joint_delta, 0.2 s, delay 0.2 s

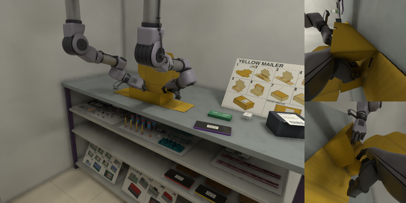R joints -5 -3 85 56 -57 -116, 423 -97 39, 51 17 -84, 8 97 25, 34, tips 15 13 111, 24 82 112, 5 43 74, -11 40 66, -27 37 60. L joints -11 -5 84 57 -42 -145, 416 114 20, 77 0 -64, 0 100 0, 0, tips 12 -36 124, 21 -53 126, 5 -49 124, -12 -43 55, -28 -40 50. Torso joints 647. Base. Camera -562 -643 406, 77 54 -34, 58 -81 3

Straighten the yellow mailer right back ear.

R496505506501498503495t500500500i499490498m500500500r500500500l500500500 L504504470526504467499t504486496i499509497m500502499r500500500l500500500 T499
